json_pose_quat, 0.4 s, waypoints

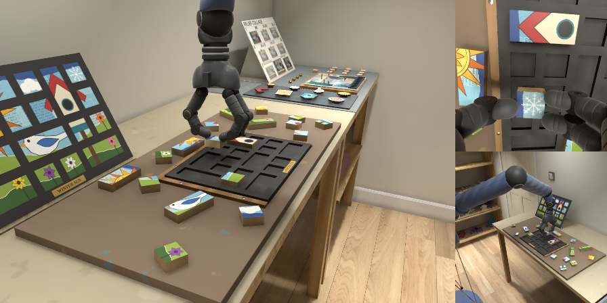R 542 -760 872, -2 13 -99, -86 50 9, 29, tips 0 -27 159, 15 24 160, -15 24 160. Base. Camera 594 104 1190, -8 -92 -38, -100 8 3
{"arm": {"position": [0.542, -0.760, 0.872], "rotation": [0.022, -0.495, 0.867, 0.063], "gripper": 0.029, "thumb": [0.000, -0.027, 0.159], "index": [0.015, 0.024, 0.160], "middle": [-0.015, 0.024, 0.160]}, "base": [0.000, 0.000, 0.000]}

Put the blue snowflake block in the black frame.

{"arm": {"position": [0.495, -0.866, 0.872], "rotation": [0.020, -0.502, 0.862, 0.075], "gripper": 0.014, "thumb": [0.000, -0.022, 0.157], "index": [0.015, 0.021, 0.159], "middle": [-0.015, 0.020, 0.159]}}
